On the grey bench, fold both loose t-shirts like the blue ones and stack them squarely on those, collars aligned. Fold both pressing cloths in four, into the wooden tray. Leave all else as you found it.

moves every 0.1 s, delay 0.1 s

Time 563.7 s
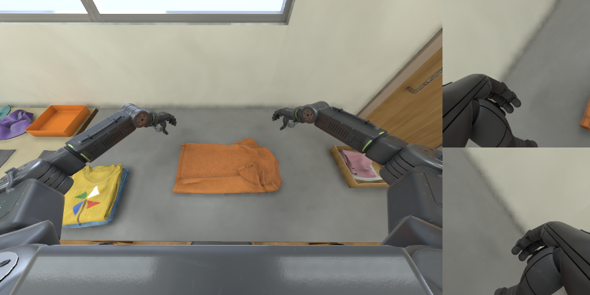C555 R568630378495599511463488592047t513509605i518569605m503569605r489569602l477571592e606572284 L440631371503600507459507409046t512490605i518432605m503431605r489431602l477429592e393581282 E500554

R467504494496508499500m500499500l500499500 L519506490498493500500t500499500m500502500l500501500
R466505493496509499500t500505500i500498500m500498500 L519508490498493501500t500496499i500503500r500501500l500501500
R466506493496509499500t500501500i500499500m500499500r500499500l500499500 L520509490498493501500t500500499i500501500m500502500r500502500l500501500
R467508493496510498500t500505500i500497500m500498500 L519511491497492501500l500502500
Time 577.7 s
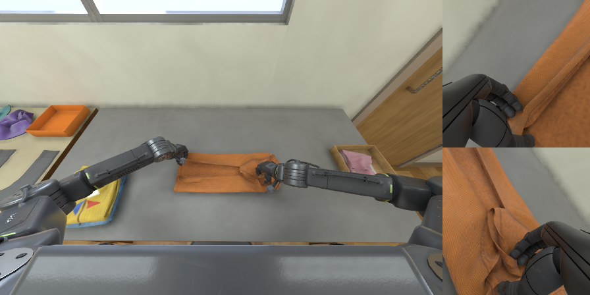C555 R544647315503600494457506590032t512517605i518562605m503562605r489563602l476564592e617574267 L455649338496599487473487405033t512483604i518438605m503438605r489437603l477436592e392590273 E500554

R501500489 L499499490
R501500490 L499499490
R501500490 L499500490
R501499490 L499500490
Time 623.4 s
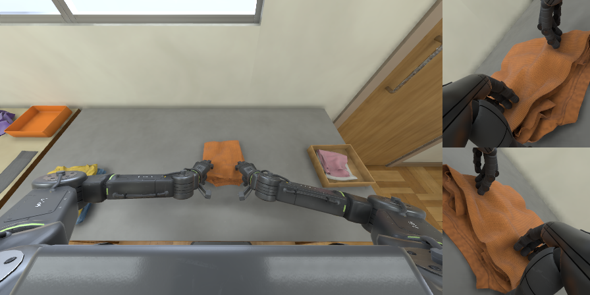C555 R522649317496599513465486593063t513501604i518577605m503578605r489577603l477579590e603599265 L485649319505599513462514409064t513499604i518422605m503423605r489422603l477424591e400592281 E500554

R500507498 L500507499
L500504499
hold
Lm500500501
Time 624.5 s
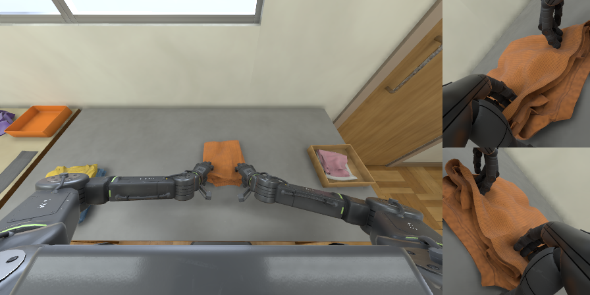C554 R521652317495599514465486593061t513502604i517576605m503576605r490577603l477577591e603599265 L485652319505599513462514409058t513494605i518424606m503423605r489426602l477428593e401593281 E500554

R499500502501500501500t500515500i500493500m500497500l500496500 L501501502502500499500t500501500i500499500m500502500
R499500503502500501500t501522498i500488500m500494499l500498499 L501501502t500499500i500503500m500504500l500499499
R499500503t501518498i500489500m500493500r500496500l499498499 L501500502502500500500t500495500i500503500m500502500r500503500l499500499
R499500502503500501500t501515497i500489499m500492500r500493500l499495499 L501500502502500500500t501486499i500507500m500503500l499500499
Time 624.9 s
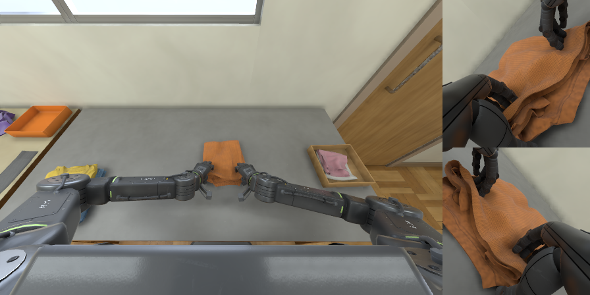C555 R521652318494599515466484593038t513519604i517568605m503572604r490570603l477570593e602599265 L485652320506599515462516409054t513493605i518426606m503427605r489428602l478429593e401593280 E500554

R499500502t500507499i500492499m500492500r500492500l500494499 L501500502502500499500t501482498i500509500m500504500r500503500l499500499
R499500501503500501500t499501500m500494500r500492500l500493500 L501500502502500499500t501478495i500513499m500508499r500505500l499501498
R499500502t499498501i500498500l500496500 L501500502503500499500t501482495i500514498m500509499r500507500l499504498
R499500502503500501500t499493501i500501500m500499500r500500499l500501500 L501500502503500499500t500490497m500509499r500509500l499507498e501500501
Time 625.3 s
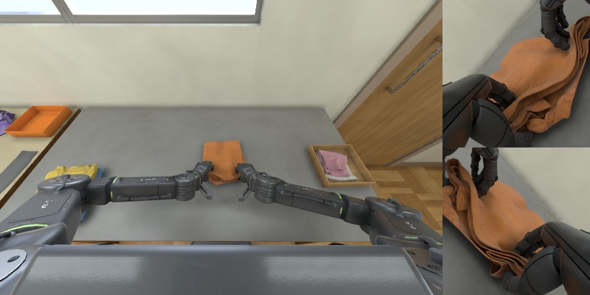C555 R521652319493598517466482592022t514528602i517560604m503564605r490562603l477563592e602600264 L486652321507598517462518409030t514475603i518434606m503431605r489431602l477432594e401594280 E500554

R499500502503500501500t499491502i500503501 L501500502503500499500t500499500m500507500r500509500l500507499e500500501
R499500502503500501500t499491502r500503500l500503500 L501500502503500498500t499504502i500503500r500507500l500506500e500500501
R499500502503500501500t500498501i500502501r500498500l500498500 L501500502503500498500t499504502i500502500l500503500
R499500502504500501500t500505499i500498500m500499500r500496500l500495500 L501501502504500498500t499507502i500499500m500501500r500500499l500499500
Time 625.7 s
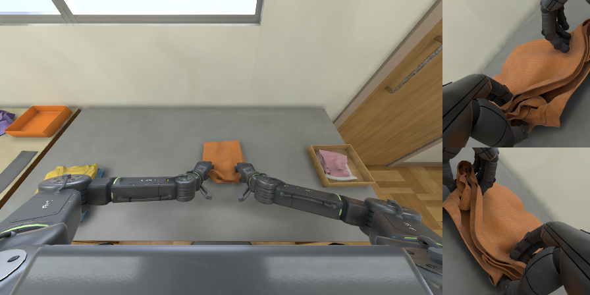C555 R520652320492598520466478591030t513519604i517561605m503563605r490562602l477564592e602600264 L486652322508598520462522410015t514469601i518443604m503440605r489442603l477440592e401594280 E500554

R499501502505500501500t501513497i500494499m500497500 L501501502504500498500t499507503i500498501m500499501r500500499l500499500
R499501502505500502500t502520495i500490498m500495499r500497500 L501501502505500498500t499510502m500501501r500498500l500498500
R499500501505500502500t502519494i500490498m500495499r500498500l500498500 L500500501505500498500t500504501i500499501r500502500l500502500
R499500501506500502500t501514495i500491498m500495499r500497500l500497500 L500500501506500498500t501492498i500503499m500502499r500504500l500504500
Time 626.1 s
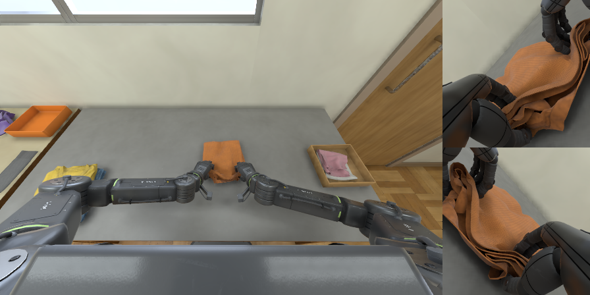C555 R520652321491596526466473590012t514532601i517555604m503559604r490558602l477559592e602601262 L487651323511596525463528411024t513478604i518441605m503441605r489442602l477440592e401595279 E500554

R499500501507500502500i500492498m500495499r500496500l500496500 L500501501506500498500t501483496i500508498m500503499
R499501501507500503500t500508497r500496500 L501501502507500497500t502478492i500511497m500505498
R499501502508500504500i500492498m500496500l500497500 L501501502508500497500t501483494l500502500
R500501502510500504500t501509497m500496500r500497500 L501501501510500496500i499508498m500505499r500502500l500502500
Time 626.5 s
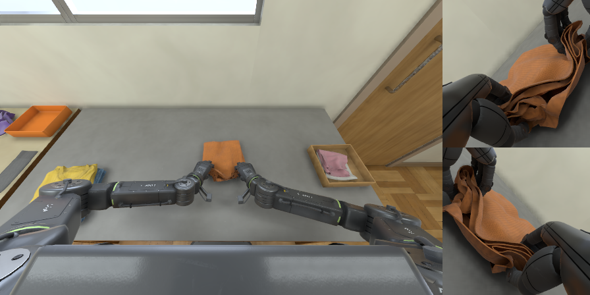C554 R520652322489594532467466588005t514536600i518553604m503556604r489555602l477556592e602602260 L487652324513594531464534413009t514466602i518446604m503444604r489445602l477444592e401596277 E500554

R499501501509500504500i499492498r500497500l500498500 L500501501509500496500l500502500
R499501500507500503500t501510496i499491497m500496499r500497500l500498500 L500501500507500497500t501489496i499509498r500503500l500502500
R500500500505500502500t500511496i499490497m500495499r500497500l500498500 L500501500505500498500t501489495i500510497m500504499r500503500
Lt501488495l500502500
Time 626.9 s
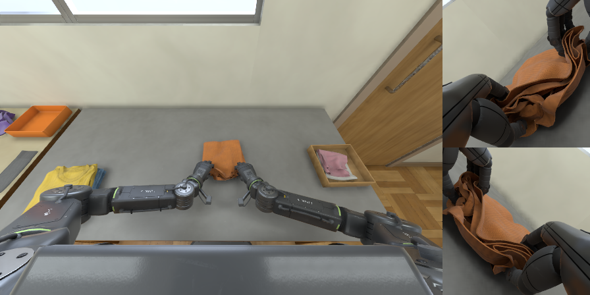C554 R519652323484590541469456584004t514537601i517553605m503555604r489553603l477553592e601604257 L487652325517590541465544417006t513464601i517446605m503445604r489447602l477446592e401599274 E500554

R500500500502500500500r500497499l500499500 L500500500502500499500i500511497m500505499r500503500
R500500499502500500500t501511495i500489497r500497499l500499500
Rm500495498l500499500 L500500500501500500500
Rt501512495i500488496 Lt501487495l500501500
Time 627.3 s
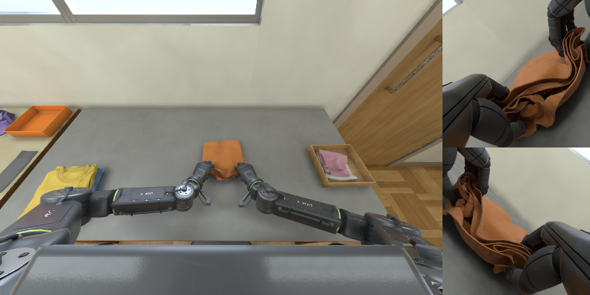C554 R519652323484589544469454583004t514537601i518553605m503554605r489551603l477551592e601605256 L487652325518589543466546418006t513464602i518446605m503446605r489448603l477448592e401599274 E500554

Rr501497500l500499500
R500501500m501495498 Li499511496m501505498r501502499
Rl500499500 Lt501486494i499512496r501503499l500501500
Rm501494498r500497499
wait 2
R500496500499500500500t500513494i499488496 L499497500
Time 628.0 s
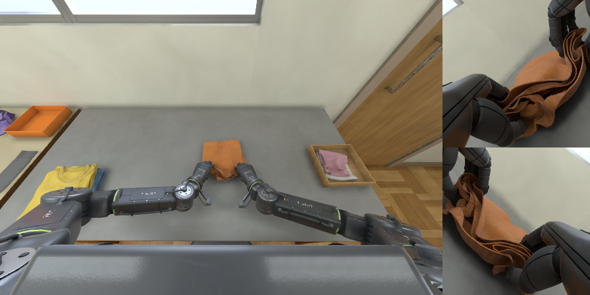C554 R519652323484588544469453583003t515537602i518553605m504553605r489550603l476550592e601605256 L487652325518588543466547418005t514464602i518446605m504446604r490449602l476450592e401599274 E500554

R500493501 L499493500499500500500
R500488502498500499500 L500489501498500501500
R500485503497500499500i499487496 L500485502497500501500
R500482503496500499500 L500482502497500501500r500502500
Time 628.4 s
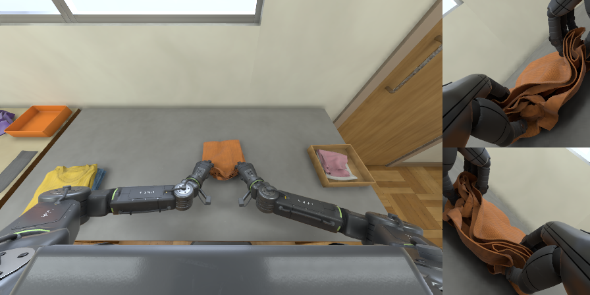C555 R519649324484589542468455584003t514537602i517553605m504553605r489549603l476550592e602603257 L487649325517589541465545418005t513464602i518446605m504447604r490450602l476450592e400598275 E500554

R500480503496500499500l500499500e504489513 L500480502496500501500e497488510
R500479503496500498500e504489515 L500479502496500502500e498487512
R499478504496500498500e503489516 L500477503496500502500e498486513
R499477505496500498500 L500477504495500502500
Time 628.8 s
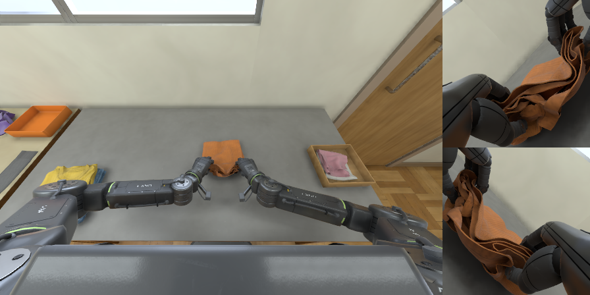C555 R519642325486592538468460586003t514537602i517553606m504553605r489549603l476549592e603600261 L487642326516591537465540416005t513464602i518446605m504447604r490450603l476450592e399594278 E500554

R500476506495500498500 L500476505495500502500
R500476506495500498500 L501477505495500502500
R500476506495500498500 L500477505496500502500
R500478506496500498500r500498499 L500477506496500502500
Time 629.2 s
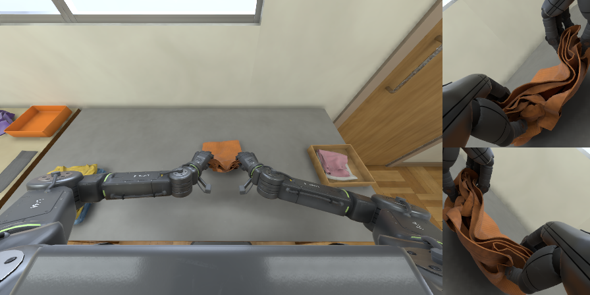C555 R519636327488594533467465588003t514537602i517553606m504553605r489549603l476549592e604597265 L487636328514594533464535414005t513464602i518446605m504447604r490450603l476450592e398591281 E500554

R500479506496500498500t501514494 L500479506496500502500
R499481506496500498500 L500480506496500502500
R499482506496500499500m500495498r500498500 L500482505496500501500
R499484505497500499500 L500485504497500501500
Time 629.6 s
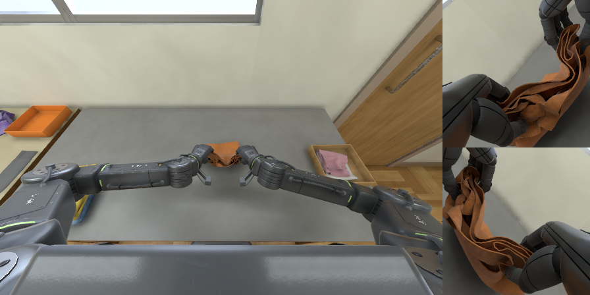C555 R519628329490595528467470589003t514537602i517553606m504553605r489549602l476549592e604594270 L487628330511595528463530412005t513464602i518446605m504447604r490450603l476450592e399586285 E500554

R500487504498500499500i500487495 L500487503498500501500
R500491502m500494498
hold
hold
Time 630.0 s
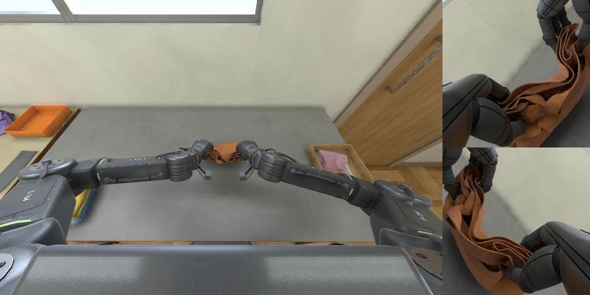C555 R519625330490596526466472590003t514537602i517553605m503552605r489548603l476549592e603592272 L487625331511596526463528411005t513464602i518446605m504447604r490450603l476450592e399584286 E500554

Rl500499500
L500499499
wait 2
R500496501499500500500 L500496501499500500500e500494504
R500491503498499499500 L500492503498500501500
R500486505497499499500 L499488505497501501500
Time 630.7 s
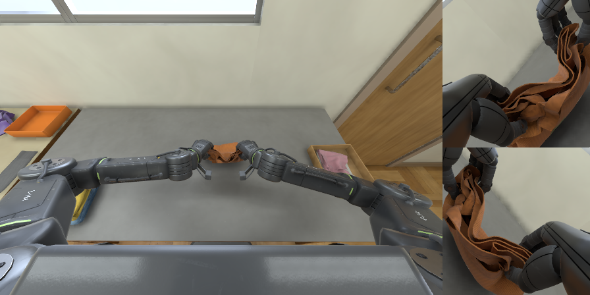C555 R520625330491596526466473590003t514537602i517553605m503552605r489548603l476548592e603592273 L487625331511596525463527411005t513464602i518446605m504447604r490450603l476450592e399583287 E500554

R501483506497498499500 L499485505497501501500
R501480506497498499500 L499482506496501502500
R501478507496498498500e500484515 L499480506496501502500
R501476508496498498500 L499478507496501502500
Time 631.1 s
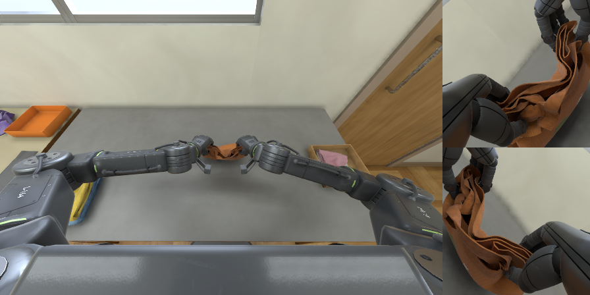C555 R520620332491597522464476590003t514537602i517553605m503552605r489548603l476548592e604589275 L487621333510597522462524411005t513464602i518446605m504447604r490450603l476450592e399580289 E500554

R501474509495498498500 L499476507495502502500
R500473508495498498500 L499475508495502502500
R500472507495498498500 L499475508495502502500
R500473507496498498500e498478517 L499475507496502502500
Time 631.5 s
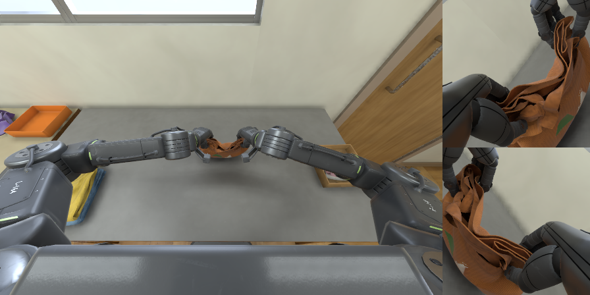C555 R520612335493598517462482591003t515537602i517552605m503552605r489548603l476548592e603584281 L487614335507598517460518410005t513464602i518446605m504447604r490450603l476450592e399575292 E500554

R501473507496498498500e500472517 L499475506496502502500
R501474507496498498500e500468517 L500476506496502502500
R501474506496498498500e501467515 L500477506496501502500e503481509
R501476505496498498500e501468513 L500479505496501502500m500505499e503480508
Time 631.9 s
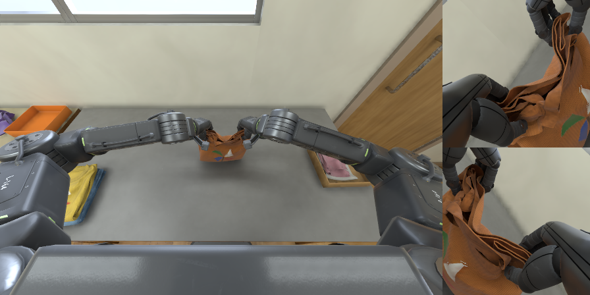C555 R520603338495599511459488590003t515536602i517552605m503552605r489548603l476548592e603573287 L486605338505599511457512410005t513464602i517447605m504447604r490450603l476450592e400568295 E500554

R501478504e500470511 L499481504497501502500e502479507
R501481503497499499500e500474508 L499483503497501501500e502480506
R500484502498499499500i500487496e499480507 L499486502498501501500i500512496l500501500e501482504
Re499487504 L500490501m500505498
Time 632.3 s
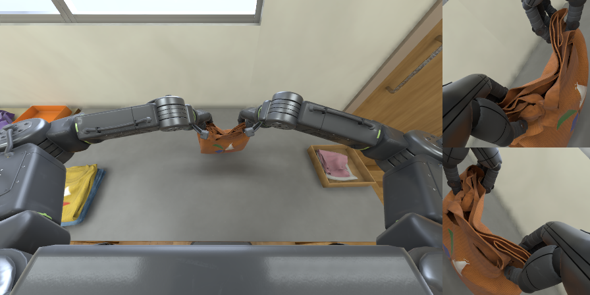C555 R521597339496600508458491590003t515536602i517552605m503552605r489548603l476548592e603566290 L486599339504600508456508411005t513465602i517447605m504448605r490450603l476450592e400562297 E500554

R500495500t500515493
Rt500516493r500498499 Lt501485493r500502499
hold
Ri498487495
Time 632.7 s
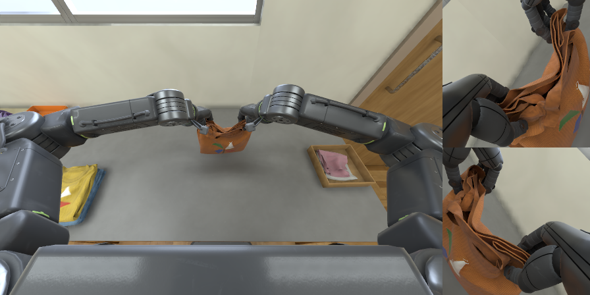C555 R521595340497600506457493590003t515536603i519552606m503552605r489547602l476548592e603563290 L486597340503600506456507411005t514465603i518447605m504448605r490451602l476451592e401559297 E500554

Rm500494498l500499500
Ri499486495 Lr500501500
hold
R500498499 L499498499
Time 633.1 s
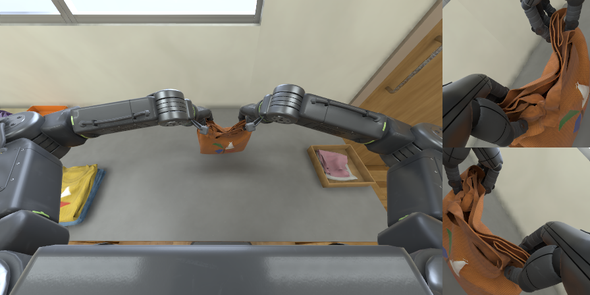C555 R521595340497600507457493590003t515536603i517552606m503551605r489547602l476547592e603563290 L486597340503600506456507411005t514465603i518447605m504448605r489451602l476451592e401559297 E500554

R500492499e499494501 L499493499e500494500
R500484499e499485501 L500484499e500485500
R500475499e499476501 L500475499e501477500
R500470498e499471501 L500469498e501472501
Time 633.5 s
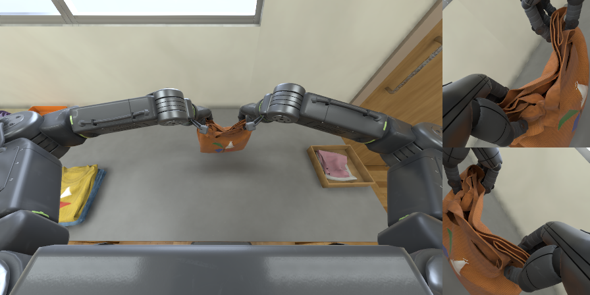C555 R521594340497600507457493590003t515536603i518552606m503551605r489547602l476547592e603561290 L486597340503600506456507411005t514465603i518447605m504448605r489451603l476451592e400558297 E500554

R500469498e499472501 L500469498e500472501
R500473499e499475501 L500473499e500474500
R500481499e499481500 L500482499e500480500
hold
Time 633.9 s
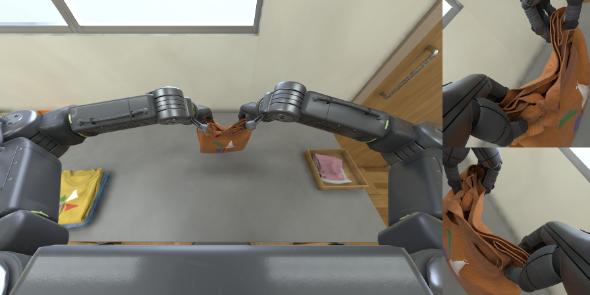C555 R521593340497600507457493590003t515536603i518552606m503551605r489547602l476547592e603562291 L486596340503600506456507411005t514465603i518447605m504448605r489451603l476451592e400559297 E500554

L500497499
hold
hold
hold
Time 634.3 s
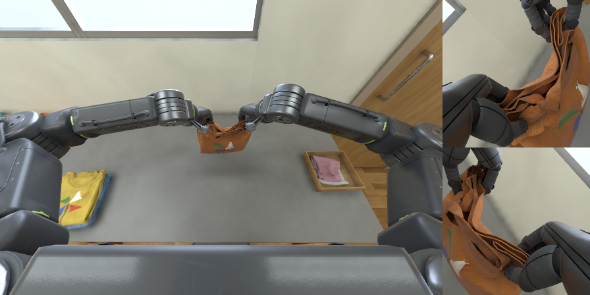C555 R521594339497600506457493590003t515536603i518552606m503551605r489547602l476547592e603563290 L486597340503600506456507411005t514465603i518447605m504448605r489451603l476451592e401559297 E500554

hold
hold
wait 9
B499502500
B498507501
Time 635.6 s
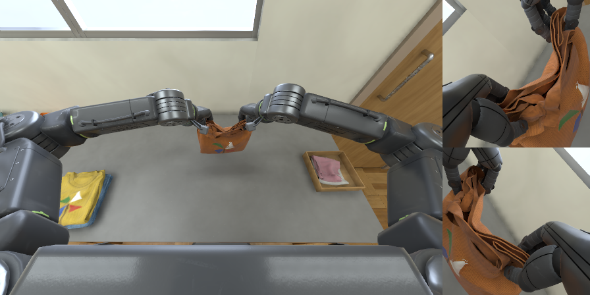C555 R521594339497600507457493590003t515536603i518552606m503551605r489547602l476547592e603563290 L486597340503600506456507411005t514465603i518447605m504448605r489451603l476451592e400559297 E500554

B495513502
B492520502
R496499498 B489528503
B487534504
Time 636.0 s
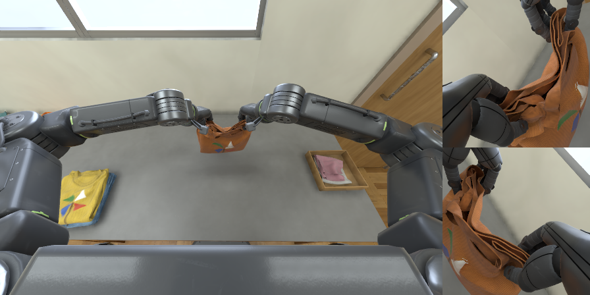C555 R520594339497600506457493590003t515536603i518552606m503551605r489547602l476547592e602563290 L486597340503600506456507411005t514465603i518447605m504448605r489451603l476451592e399559297 E500554

B485540505
L498499499 B483545505
B481550506
Rt500517492 B480555507
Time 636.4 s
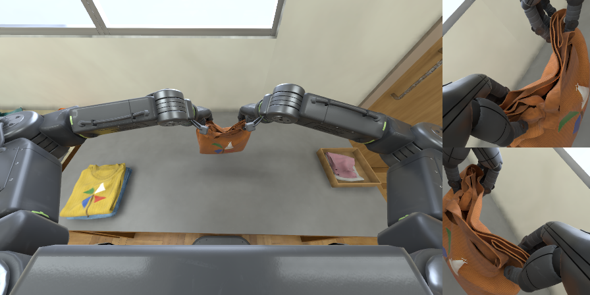C555 R521594339497600507457493590003t515536603i518552606m503551605r489547602l476547592e603563290 L486597340503600506456507411005t514465603i518447605m504448605r489451603l476451592e400559297 E500554

B478559507
B476562507
B475565508
B475567508
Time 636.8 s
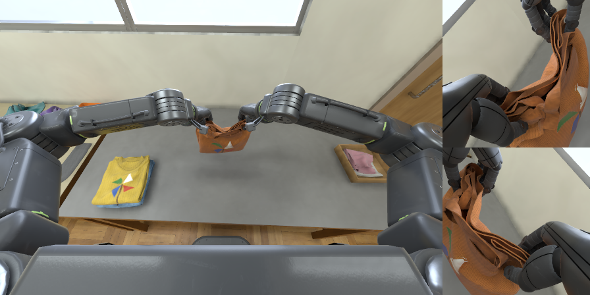C555 R521594339497600506457493590003t515536603i518552606m503551605r489547602l476547592e603563290 L486597340503600506456507411005t514465603i518447605m504448605r489451603l476451592e400559297 E500554

B474568508
B473569508
B473569508
B474568508
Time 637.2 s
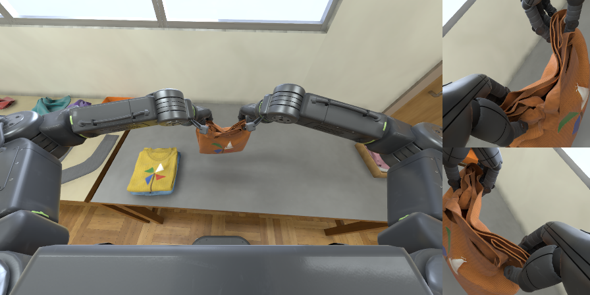C555 R521594339497600506457493590003t515536603i518552606m503551605r489547602l476547592e599563289 L486597340503600506456507411005t514465603i518447605m504448605r489451603l476451592e396559295 E500554

B475567508
B476565508
B477562508
B478558507
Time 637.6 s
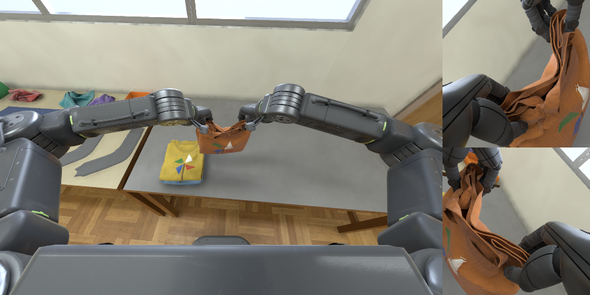C555 R521594340497600507457493590003t515536603i518552606m503551605r489547602l476547592e600563290 L486597340503600506456507411005t514465603i518447605m504448605r489451603l476451592e397559296 E500554

B479554506
B481549506
B483544506
B486538505
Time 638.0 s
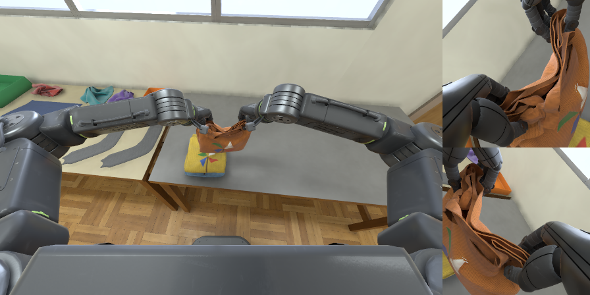C555 R521594340497600507457493590003t515536603i518552606m503551605r489547602l476547592e602563290 L486597340503600506456507411005t514465603i518447605m504448605r489451603l476451592e399559297 E500554

B488532504
B490525503
B493519502
B496512501
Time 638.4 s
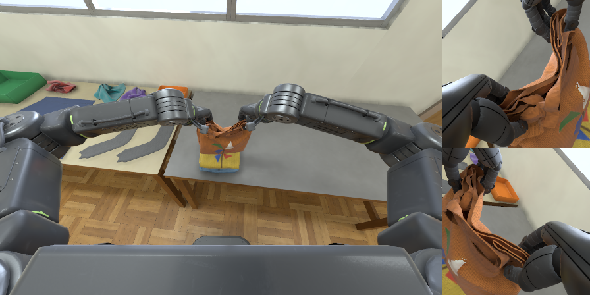C555 R521594340497600507457493590003t515536603i518552606m503551605r489547602l476547592e604563291 L486597340503600506456507411005t514465603i518447605m504448605r489451603l476451592e402559297 E500554

B498506500
hold
hold
hold
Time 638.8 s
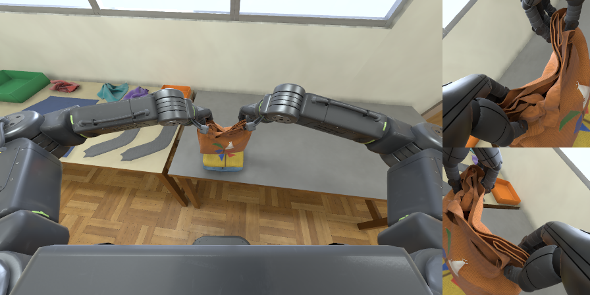C555 R521594340497600507457493590003t515536603i518552606m503551605r489547602l476547592e604563291 L486597340503600506456507411005t514465603i518447605m504448605r489451603l476451592e401559297 E500554

hold
hold
hold
hold
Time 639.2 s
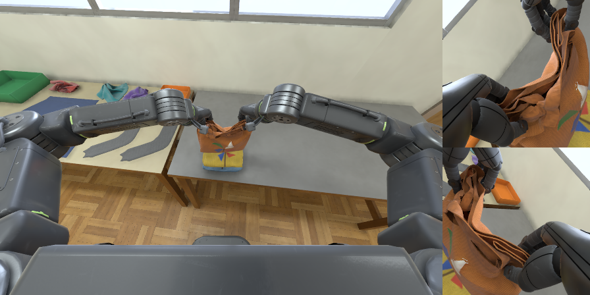C555 R521594340497600507457493590003t515536603i518552606m503551605r489547602l476547592e603563290 L486597340503600506456507411005t514465603i518447605m504448605r489451603l476451592e400559297 E500554

hold
hold
hold
hold
